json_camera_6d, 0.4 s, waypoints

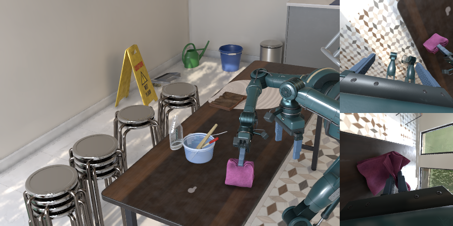R 296 212 1692, -21 89 -40, -21 -44 -87, 9. L 391 110 1359, 5 89 45, -24 -43 87, 110. Camera 1800, -5 -89 -45
{"right": {"position": [0.296, 0.212, 1.692], "rotation": [0.955, 0.098, -0.280, -0.211, -0.436, -0.875], "gripper": 0.009}, "left": {"position": [0.391, 0.110, 1.359], "rotation": [-0.970, 0.154, -0.187, -0.236, -0.427, 0.873], "gripper": 0.110}}

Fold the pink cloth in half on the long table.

{"right": {"position": [0.307, 0.223, 1.734], "rotation": [0.954, 0.098, -0.282, -0.195, -0.513, -0.836], "gripper": 0.006}, "left": {"position": [0.391, 0.110, 1.359], "rotation": [-0.970, 0.154, -0.188, -0.237, -0.426, 0.873], "gripper": 0.110}}
